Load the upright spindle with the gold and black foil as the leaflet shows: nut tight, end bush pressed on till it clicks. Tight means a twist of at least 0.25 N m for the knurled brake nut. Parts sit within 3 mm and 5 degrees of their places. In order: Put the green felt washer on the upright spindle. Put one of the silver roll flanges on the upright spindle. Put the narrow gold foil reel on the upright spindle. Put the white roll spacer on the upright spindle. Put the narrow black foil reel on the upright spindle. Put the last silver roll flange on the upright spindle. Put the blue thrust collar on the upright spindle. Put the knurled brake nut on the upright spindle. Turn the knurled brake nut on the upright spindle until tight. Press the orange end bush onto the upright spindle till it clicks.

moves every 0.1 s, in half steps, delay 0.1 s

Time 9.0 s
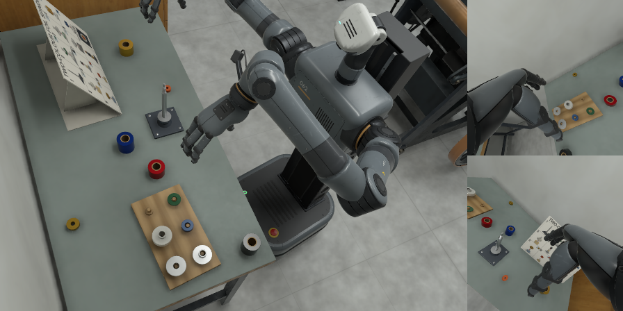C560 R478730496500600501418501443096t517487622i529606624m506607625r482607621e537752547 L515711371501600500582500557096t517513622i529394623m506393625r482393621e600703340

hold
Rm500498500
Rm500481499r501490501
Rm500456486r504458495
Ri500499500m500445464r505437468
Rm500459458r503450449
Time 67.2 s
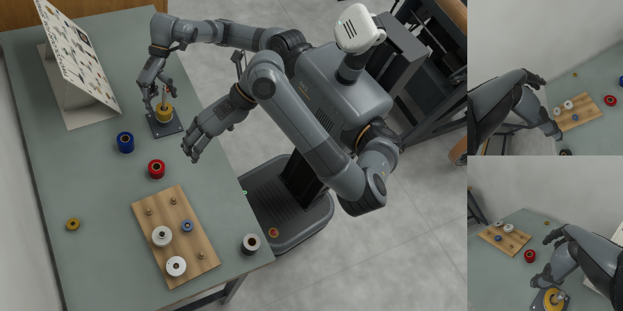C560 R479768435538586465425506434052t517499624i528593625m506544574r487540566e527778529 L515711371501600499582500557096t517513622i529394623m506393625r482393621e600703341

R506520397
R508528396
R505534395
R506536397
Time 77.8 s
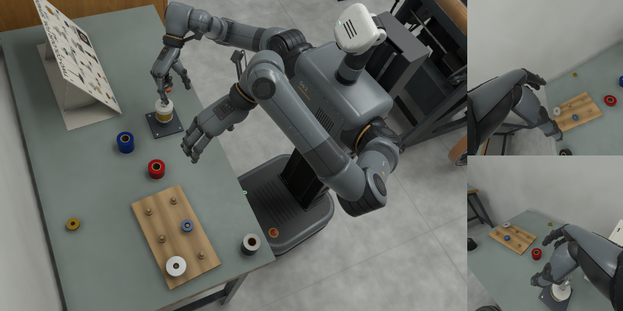C560 R491760439538586465426506433047t517503624i527589625m506544574r487540566e528778530 L515711371501600500582500557096t517513622i529394623m506393625r482393621e600703341

R564530414
R554532427r500500499
R536522452
R518512475e496508488
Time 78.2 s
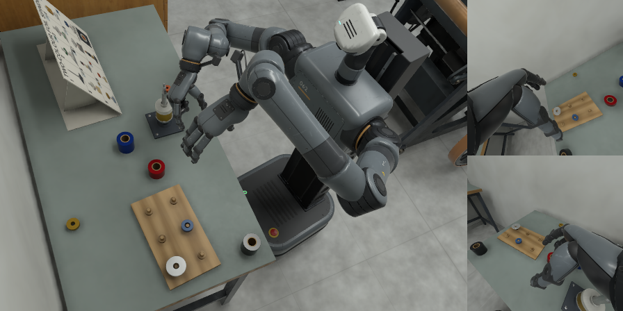C560 R504764421538585465425506434050t517501624i528591625m506544575r487540567e524776526 L515711371501600500582500557096t517513622i529394623m506393625r482393621e600703341

R511510486t500501500e499518483
R511510486e499524477
R509508482e503550453
R506506482500500503500e517598398
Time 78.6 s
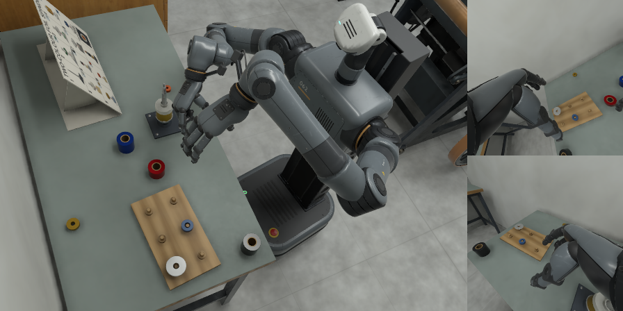C560 R508767417538585464425506434049t517502624i528591625m506544575r487540566e523779523 L515711371501600499582500557096t517513622i529394623m506393625r482393621e600703341

R512508483e538622353
R516508482500500500500e542594365
R516508482e537554406
R523514471e535536422
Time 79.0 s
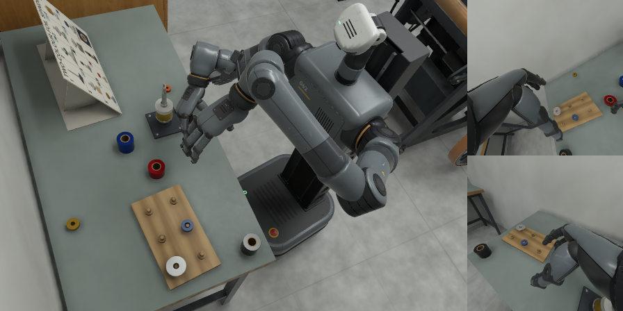C560 R510769413538585463425505434049t517502624i528591625m506544575r487540566e529800498 L515711371501600500582500557096t517513622i529394623m506393625r482393621e600703341

R539528447e536528442
R556540426e519516476
R562544418e508506491
R562544418500502500500
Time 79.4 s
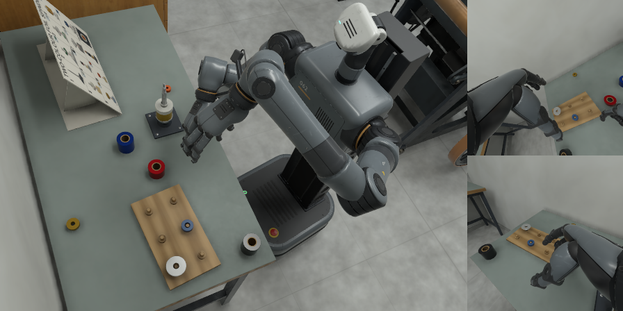C560 R518774402538585464425506434049t517502624i528591625m506544575r487540566e536805486 L515711371501600500582500557096t517513622i529394623m506393625r482393621e600703341

R559542418
R559542418
R559544418
R562544418
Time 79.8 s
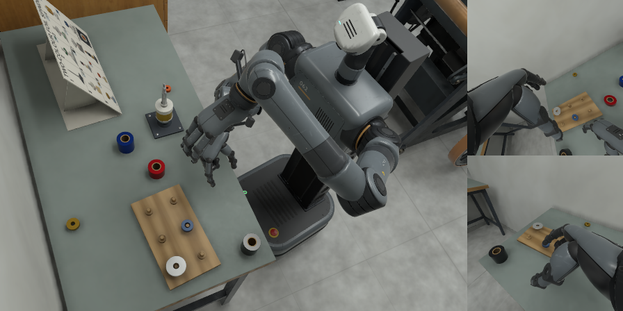C560 R531783385537586464425506434049t517502624i528591625m506544575r487540566e537806481 L515711371501600500582500557096t517513622i529394623m506393625r482393621e600703341

R561544419
R559544418499502498500
R558542419e503492456
R550538431e486484467
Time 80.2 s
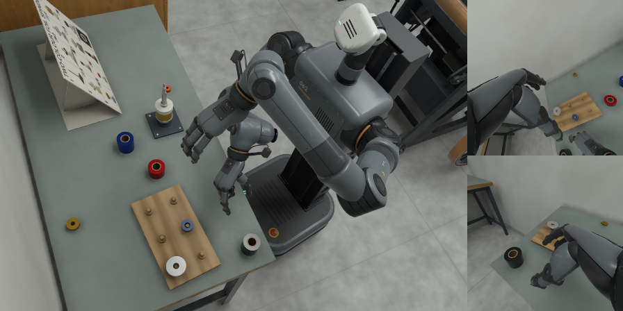C560 R544793367537586464424506435049t517502624i528591625m506544575r487540566e540807472 L515711371501600500582500557096t517513622i529394623m506393625r482393621e600703341

R535530451e482484478
R520520471e484488487
R508508488
hold
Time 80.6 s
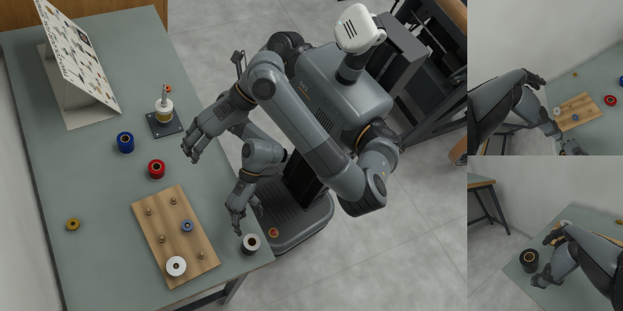C560 R552799356537586464424505435049t517502624i528591625m506544575r487540566e537804466 L515711371501600500582500557096t517513622i529394623m506393625r482393621e600703341

hold
hold
R501516486
R503532472e489490493
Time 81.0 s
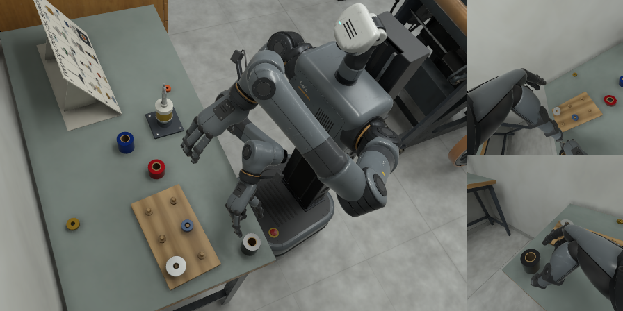C560 R552800355537585463424505435049t517502624i528591625m506544575r487540566e537803466 L515711371501600500582500557096t517513622i529394623m506393625r482393621e600703341

R507542464e480482491
R508544465t500502500i500497500e491490489
R511540473t500504500i500495500e505500491
R513530484t500504500i500495500
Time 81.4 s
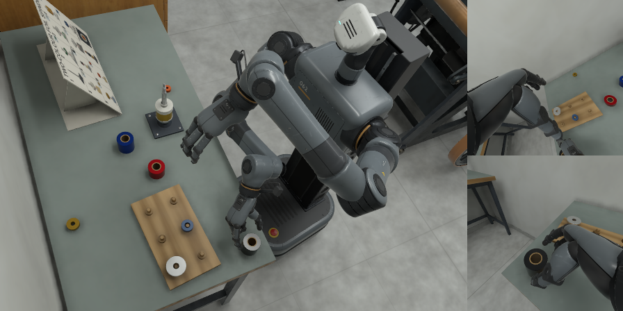C560 R554809348537585464424505435047t517503624i527589625m506544575r487540566e535801464 L515711371501600500582500557096t517513622i529394623m506393625r482393621e600703340

R508514494t500502500m500500499
R502504499t500507500i500493500m500500498r500500499
Rt500501500i500498500m500500499r500500501
Rt500505500i500495500m500500499r500500499
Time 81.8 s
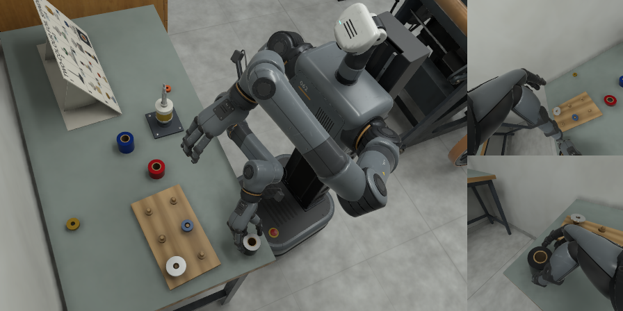C560 R555811346537585464424505435038t517508624i527583625m506544574r487540566e536802463 L515711371501600500582500557096t517513622i529394623m506393625r482393621e600703340

R500500500t499500500m500500501r500500501
R500502500t500506500i500495500
Rt500509500i500495500
R500502500t500499500i500499500
Rt500502500i499494500m500500499r500500499
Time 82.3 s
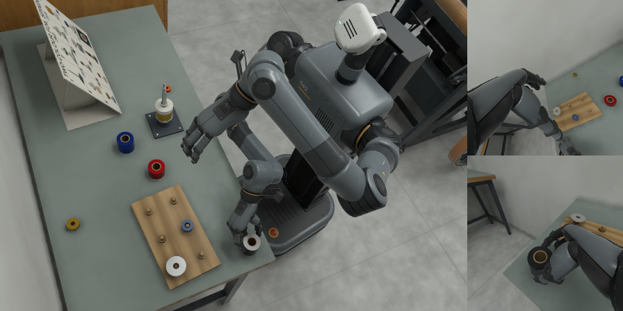C560 R555812346537585463424505435033t517512624i526579625m506544575r487540567e536802463 L515711371501600500582500557096t517513622i529394623m506393625r482393621e600703340

Rt500507499i499489498m500500497r500500497
Rt501512499i499487498
Rm500500497r500500497
Rt501515499i499487498m500500497r500500497
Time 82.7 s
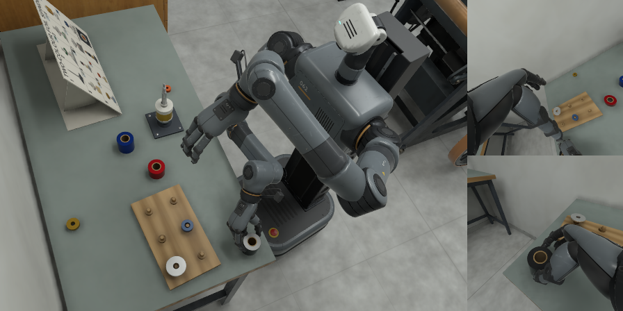C560 R555812346537585463424505435032t516511624i526577625m506544572r487540564e536802463 L515711371501600500582500557096t517513622i529394623m506393625r482393621e600703340

R501498502m500500497r500500497
R501484502m500500497r500500497e485488494
R500466503e478482492
R487442516t503513499i499486498m500500497r500500497
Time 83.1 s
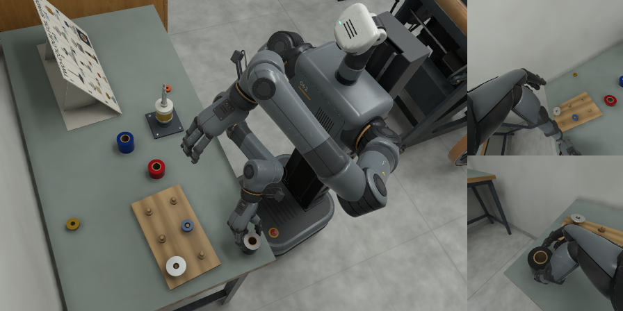C560 R555810346537585464424505435032t515512624i526577625m506544568r487540561e535801463 L515711371501600500582500557096t517513622i529394623m506393625r482393621e600703340

R477426535
R462430557500498500500m500500497r500501498
R449444573
R442452581
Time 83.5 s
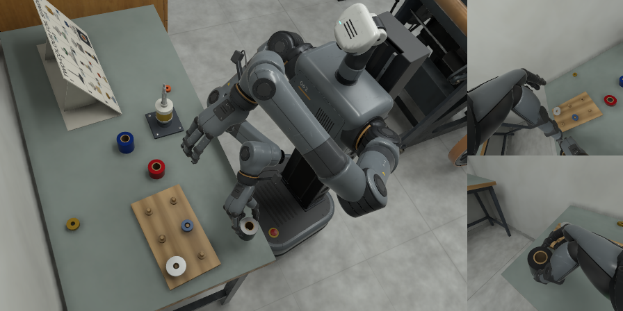C560 R549796355537585463424505435032t515512624i526577625m506544565r487541558e530798465 L515711371501600500582500557096t517513622i529394623m506393625r482393621e600703340

R443454582m500501499r500501499
R445454581e477490563
R445454581
R444454580
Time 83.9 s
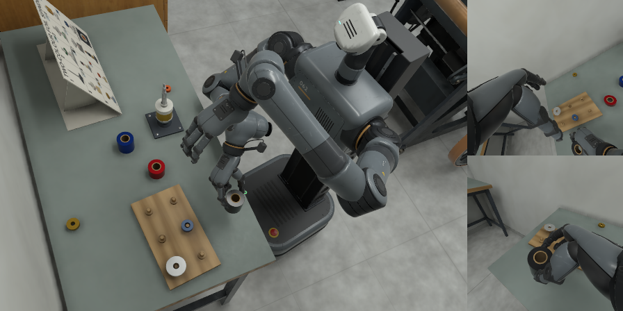C560 R537786372538585463424505435032t515512624i526577625m506545564r487542557e526797479 L515711371501600500582500557096t517513622i529394623m506393625r482393621e600703340

R442454581t504514499r500501500
R442454581
R443452582
R443452582e492482553
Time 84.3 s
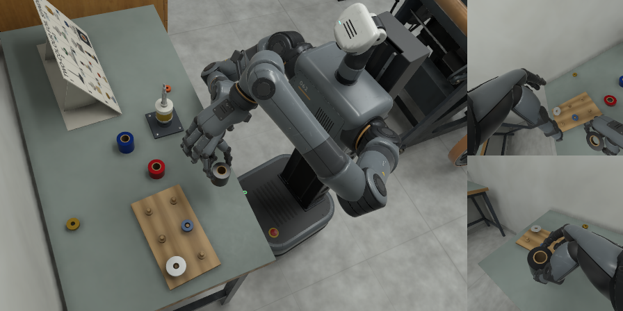C560 R525776390538585463425505435032t517512624i526577625m506545564r486543557e523795491 L515711371501600500582500557096t517513622i529394623m506393625r482393621e600703340

R444454580e491478552
R442454581503498500500e494484543
R442452581
R442452581
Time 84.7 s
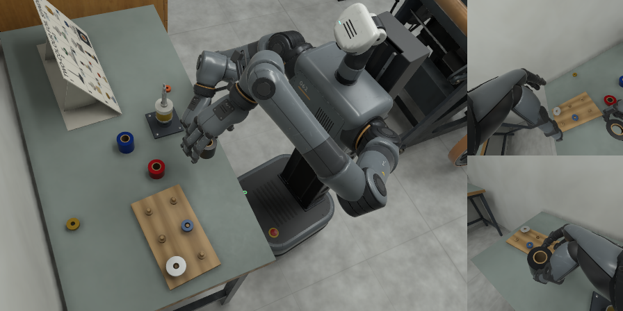C560 R513766407538585464425506434032t517512624i526577625m506545564r486543557e522792501 L515711371501600500582500557096t517513622i529394623m506393625r482393621e600703340

R442454581e494472546
R442454581e490454567
R442454581e493450568
R442454581e497448562
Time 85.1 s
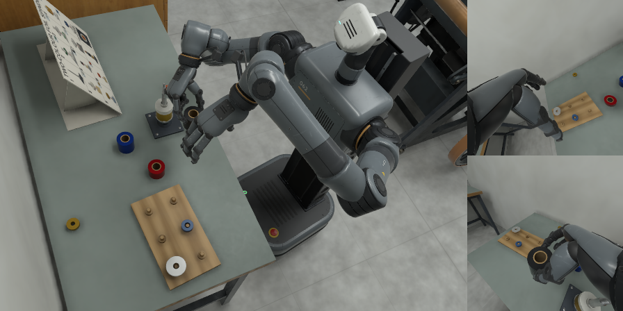C560 R501757425538585464425506434032t517512624i526577625m506545564r486543557e521786511 L515711371501600500582500557096t517513622i529394623m506393625r482393621e600703340

R442452581e498454551
R442456581e502452550
R442464581e507460543
R444490580e520470546
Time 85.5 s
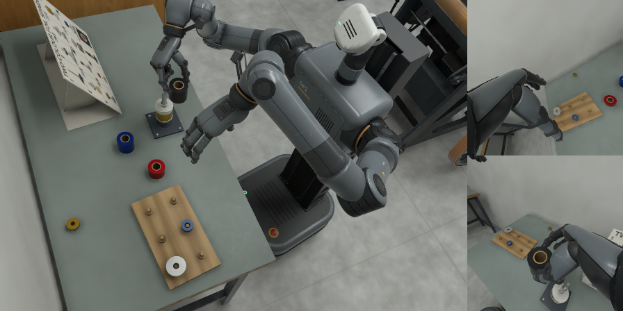C560 R488747442538585464425506434032t517512624i526577625m506545564r486543557e521776523 L515711371501600500582500557096t517513622i529394623m506393625r482393621e600703341

R449516573e526492538
R462528554
R477526532
R490516513
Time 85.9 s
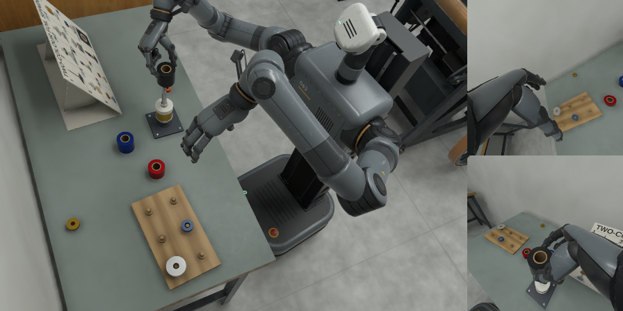C560 R479751456539585464425506434032t517512624i526577625m506545564r486543557e525773530 L515711372501600500582500557096t517513622i529394623m506393625r482393621e600703340

hold
R502500499
hold
hold
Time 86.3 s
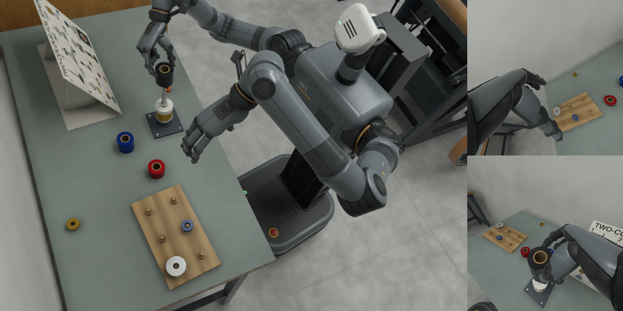C560 R478752457538585465425506434032t517512624i526577625m506545564r486543557e526774530 L515711371501600500582500557096t517513622i529394623m506393625r482393621e600703341

hold
R500512500497500500500
R500526500496500498500
R500536500
R500542500
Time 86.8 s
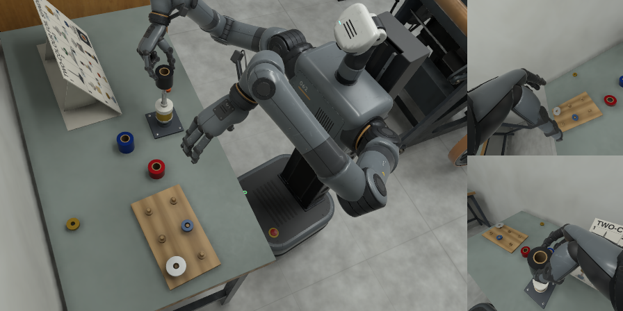C560 R478756457539584463425506434032t517512624i526577625m506545564r486543557e528777530 L515711371501600500582500557096t517513622i529394623m506393625r482393621e600703341

R500552500
R500560500
R500566500
R498568501
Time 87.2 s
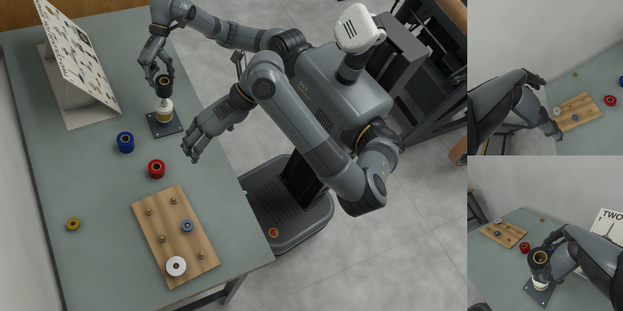C560 R478768457539584463425506434032t517512624i526577625m506545564r486543557e533783531 L515711371501600500582500557096t517513622i529394623m506393625r482393621e600703341

R500558500
R500544500
R500530500
R500522500t501510499i499490498
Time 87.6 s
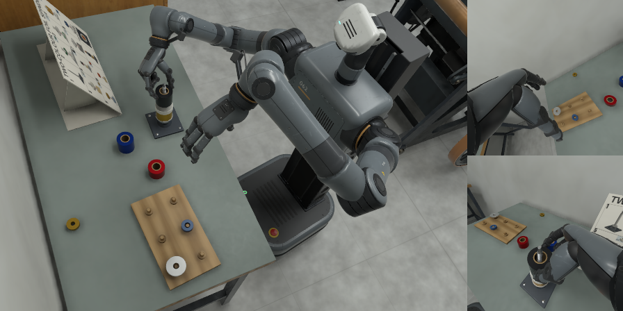C560 R478780457539584463425506434032t517512624i526577625m506545564r486543557e539788531 L515711371501600500582500557096t517513622i529394623m506393625r482393621e600703341

R500518500t501504500i500497500
R501516502t500499500i500501500
R501510502t500499500i500501500
Rt500498500i500501500
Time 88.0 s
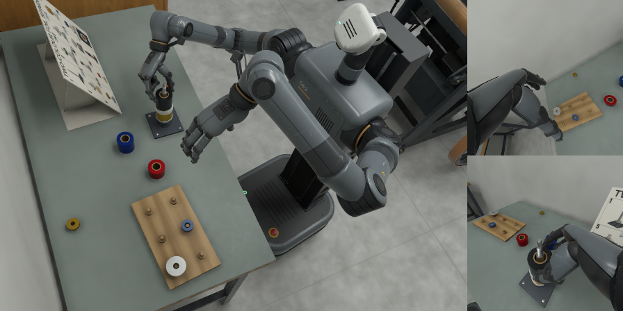C560 R478784457539584463425506434035t516511624i526579625m506545564r486543557e541790532 L515711371501600500582500557096t517513622i529394623m506393625r482393621e600703341

Rt500498500i500502500
Rt501495500i501507500m500500502r500499501
Rt500490500i501512500m500499505r500499505
Rt500493500m500498507r500498506
Ri500505500m500499507r500498506
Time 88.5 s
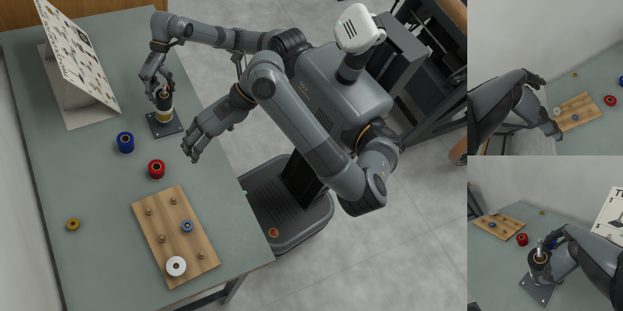C560 R478784457539584463425506434044t517505624i527586625m506545566r487542558e541790532 L515711371501600500582500557096t517513622i529394623m506393625r482393621e600703341

R502494499m500500506r500499505
R502480499
R501460494r500500502
R502438483
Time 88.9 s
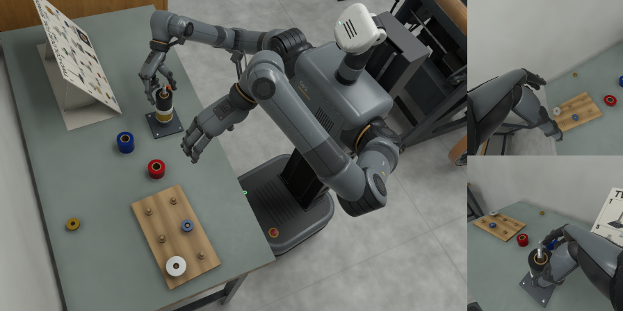C560 R478782457539584463425506434050t516501624i528591625m506544574r487540566e541789532 L515711371501600500582500557096t517513622i529394623m506393625r482393621e600703341

R507436464
R512466433
R515498408t500498500i500502500
R516518399
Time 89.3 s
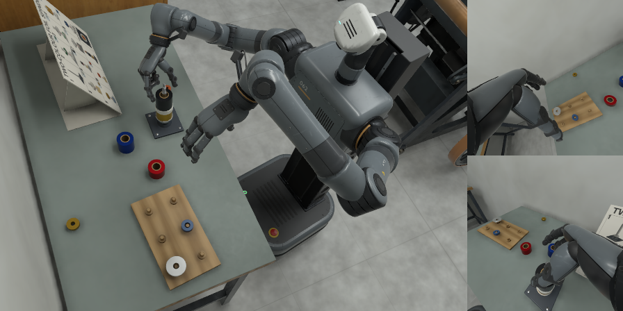C560 R479771449539584463425506434050t516501624i528591625m506544574r487540566e533784529 L515711371501600499582500557096t517513622i529394623m506393625r482393621e600703341

R517528401500502500500
R517530401
R517530401498502501500
R517530401
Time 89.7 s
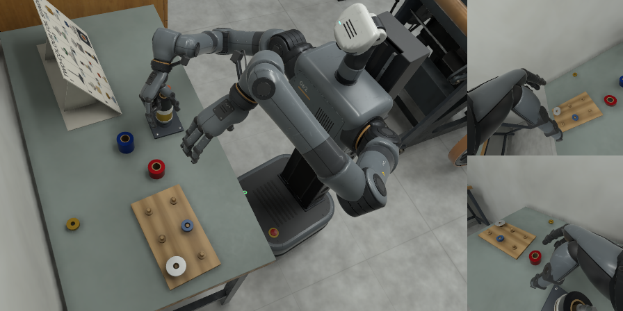C560 R482776427539585464425507434053t516499624i528593625m506544574r487540566e526784523 L515711371501600499582500557096t517513622i529394623m506393625r482393621e600703341

R514530401498502501500
R514530401
R516530399498504501500
R517528401
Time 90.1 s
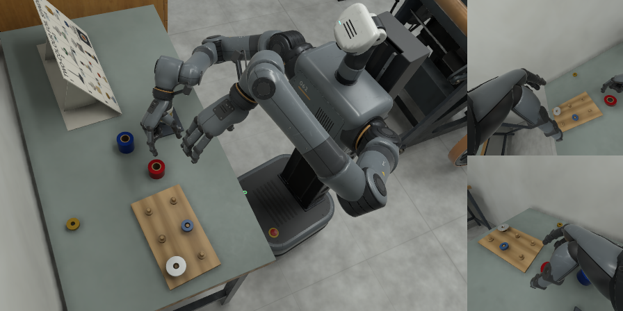C560 R486782406539585464425506434053t516499624i528593625m506544574r487540566e520784511 L515711371501600499582500557096t517513622i529394623m506393625r482393621e600703341

R517528401
R516530399
R516530399498502501500
R516530399
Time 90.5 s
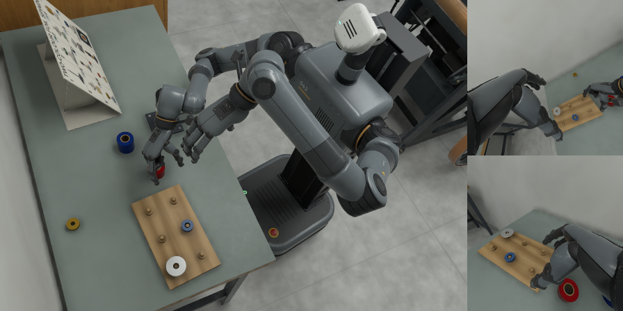C560 R489788385538585463424506435053t516499624i528593625m506544574r487540566e516786496 L515711371501600499582500557096t517513622i529394623m506393625r482393621e600703341

R516528399498502501500
R516528399
R516528399
R516528399500502500500
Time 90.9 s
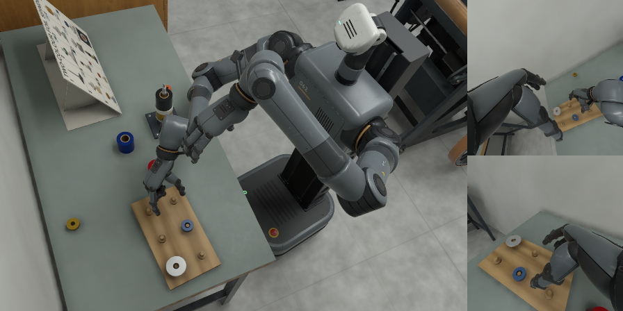C560 R492794363538585463423506436053t516499624i528593625m506544574r487540566e515787479 L515711371501600499582500557096t517513622i529394623m506393625r482393621e600703341

R517528401
R515526405498502501500
R514522419
R510516446500502503500
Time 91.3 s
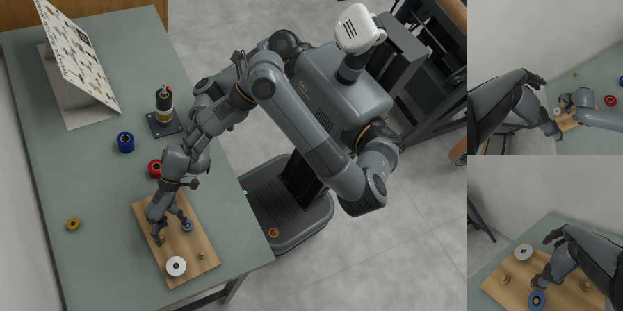C560 R496800342538585463423507436053t516499624i528593625m506544574r487540566e518784461 L515711371501600500582500557096t517513622i529394623m506393625r482393621e600703341

R506510469
R503504487498502501500
hold
hold
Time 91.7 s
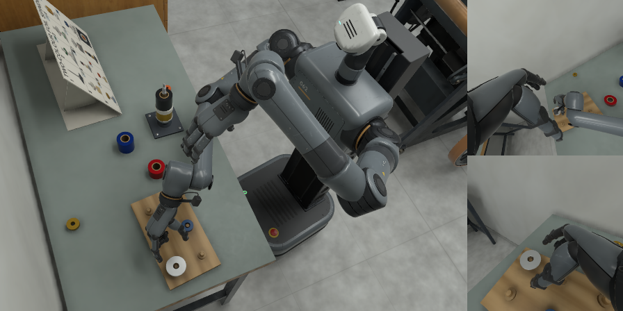C560 R497802334536585463422506437053t516499624i528593625m506544574r487540566e520782454 L515711371501600500582500557096t517513622i529394623m506393625r482393621e600703341

hold
R502512490
R503522482
R505532475
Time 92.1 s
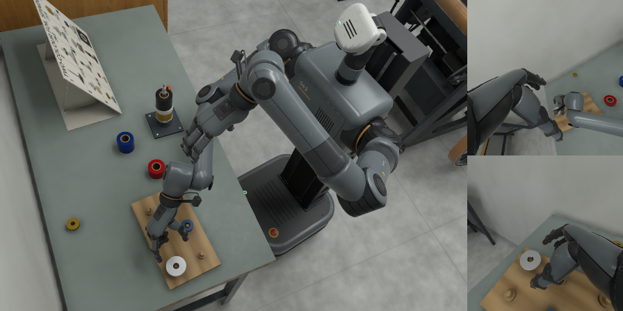C560 R497803334536585463422505437053t516499624i528593625m506544574r487540566e520782453 L515711371501600500582500557096t517513622i529394623m506393625r482393621e600703341

R506538472
R508536472
R511532478t501502500i500499500e504494486
R510526487t501504500i500496500e496492495
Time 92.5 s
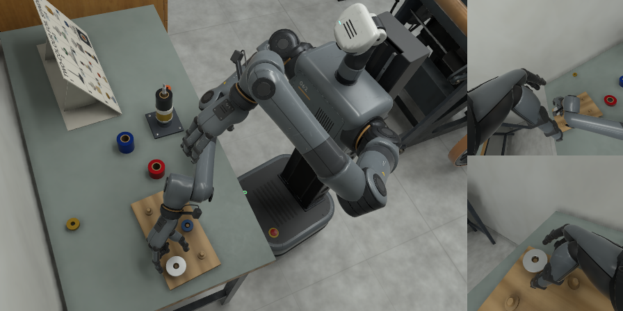C560 R498811328536585463422506437053t516499624i528593625m506544574r487540566e524783449 L515711371501600500582500557096t517513622i529394623m506393625r482393621e600703341

R506520492e496494498
R505510496t500504500i500496500e499496498
Rt500502500i500499500
Rt500506500i500494500m500500499r500500499
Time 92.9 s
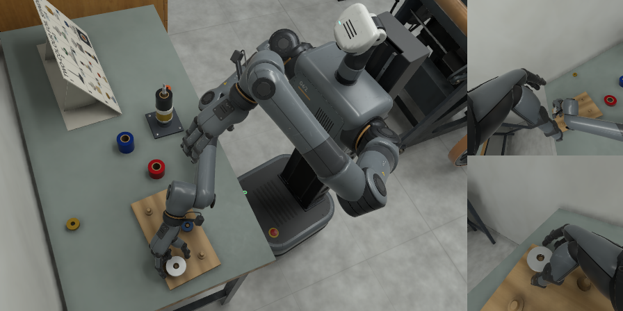C560 R500815326536585463422505437046t517503624i527589625m506544574r487540566e523781448 L515711371501600500582500557096t517513622i529394623m506393625r482393621e600703341

Rt499500500i500499500m500500501r500500501
Rt500504500i500495500m500500499r500500499
Rt500502500i500498500m500500501r500500501
Rt500508500i499492500
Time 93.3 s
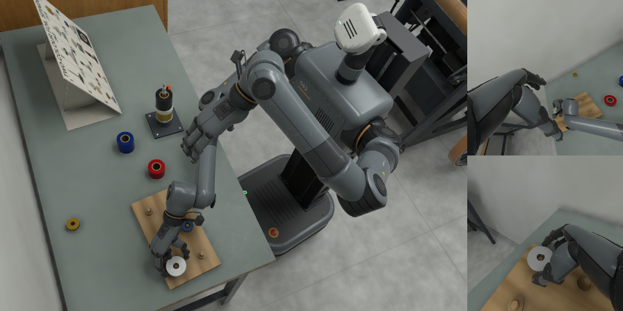C560 R500815326536585463422505437040t517507624i527585625m506544574r487540566e523781448 L515711371501600500582500557096t517513622i529394623m506393625r482393621e600703340

Rt500509500i500496500
Ri500496500
Rt501499500r500500499
Rt501502500i500492499m500500497r500500498
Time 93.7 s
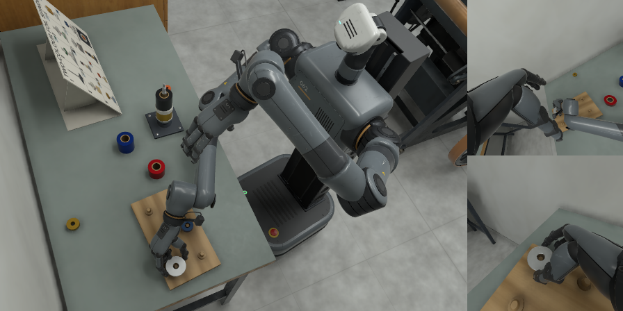C560 R500815326536585463422505437034t517512624i527582625m506544575r487540567e523781448 L515711371501600500582500557096t517513622i529394623m506393625r482393621e600703340

R499496498t501506499i499489498r500500497
R500484500t500509499i499491499m500500497r500500497
R500466503t500512499i499490499m500500497r500500497
R496444521t501513499m500500497r500500497
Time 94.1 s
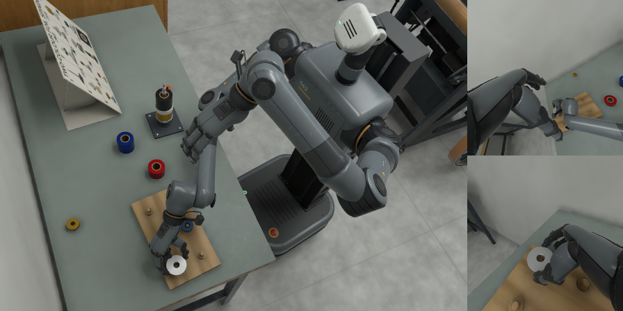C560 R500813326536585462422505437035t516510624i526579625m506544572r487540563e523781448 L515711371501600500582500557096t517513622i529394623m506393625r482393621e600703340

R494430541t502512499m500500497r500500497
R490436567i499489499m500500497r500500497
R486450587502498499500
R483458596m500500497r500501497
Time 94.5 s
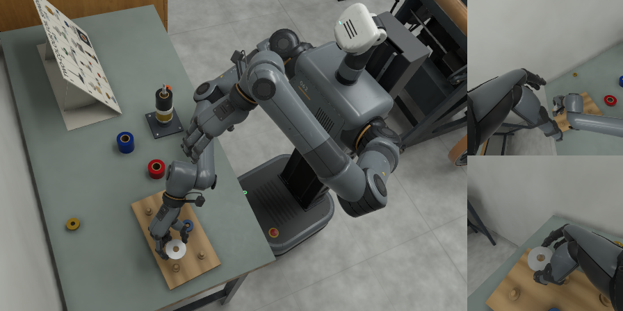C560 R498800336536585462422505438034t516511623i527580625m506544568r487540560e518780455 L515711371501600500582500557096t517513622i529394623m506393625r482393621e600703340

R484458598e475504583
R486458597500496500500t503510500m500500497
R486458597m500501498r500501499
R484458598
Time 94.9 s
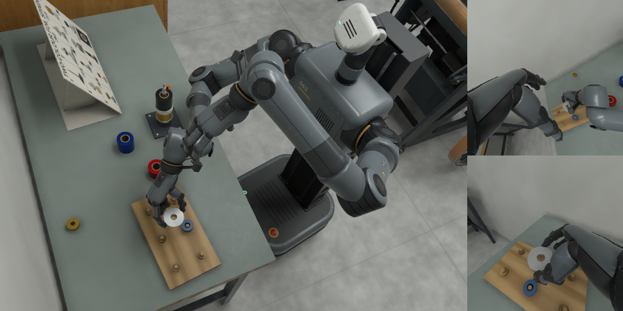C560 R495791357536585462423505437034t516511624i526579625m506544565r487541557e513782472 L515711371501600500582500557096t517513622i529394623m506393625r482393621e600703340

R484458598502498499500
R484458598
R483458596502496499500
R483456596
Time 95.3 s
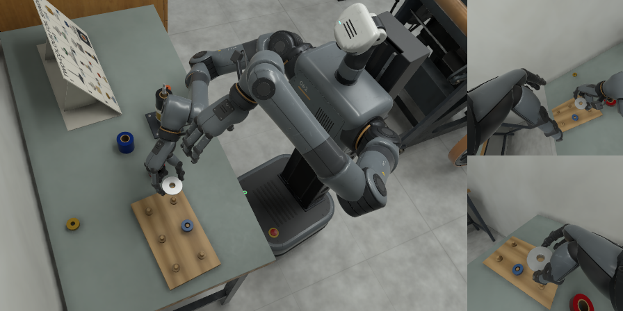C560 R491782378536585462423505436035t517510624i526579625m506545564r487542557e512781489 L515711371501600500582500557096t517513622i529394623m506393625r482393621e600703340

R484456598
R486458597
R485458595502498499500
R483458596
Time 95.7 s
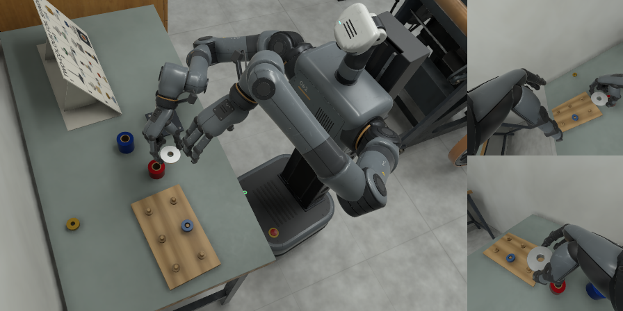C560 R488772398537585463424505435035t517510624i526579625m506545564r487542557e513778504 L515711371501600500582500557096t517513622i529394623m506393625r482393621e600703340

R484458598502498499500
R483456596
R483456596502496499500
R483458596
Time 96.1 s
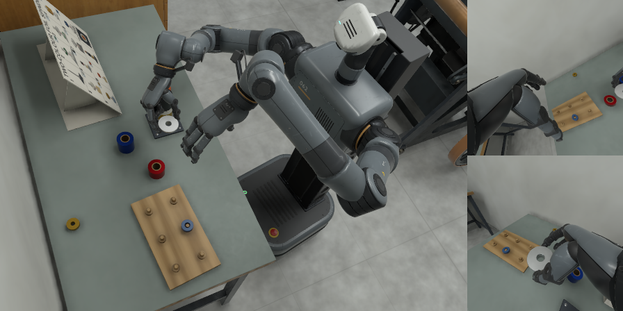C560 R484763419537585463424505435029t517514624i526575625m506545564r487542557e517775517 L515711371501600500582500557096t517513622i529394623m506393625r482393621e600703340

R483458596t499509499i499492499r500501500
R483460599t499506499i499494499
R483470599500498500500t500504500i500496500m500500501r500500501
R483494596t501502500i500498500m500500502r500499502
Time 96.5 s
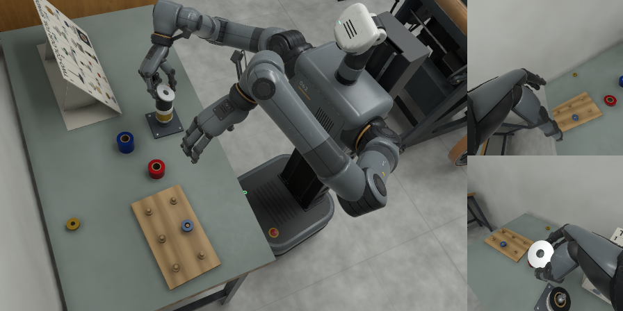C560 R481755440538585464425505434024t516518623i526572625m506545564r486543557e522774525 L515711371501600500582500557096t517513622i529394623m506393625r482393621e600703340

R484520588t502501500m500499504r500499503
R488530564t501501500i500499500m500499504r500499504
R492528538t501500500m500499504
R495518517m500500503r500499503
